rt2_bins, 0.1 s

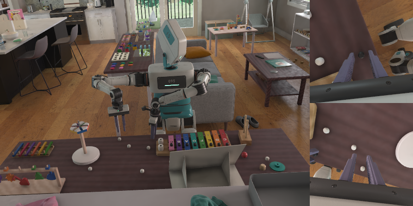R 440 -350 889, 0 0 -100, 19 -98 0, 29. L 337 -151 764, -4 -13 -99, -97 25 0, 40. Base. Camera 1961 -49 1830, -89 -4 -45, -1 100 -7

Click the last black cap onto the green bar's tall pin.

0 128 128 128 128 128 128 197 128 128 128 128 128 128 174 128 128 128
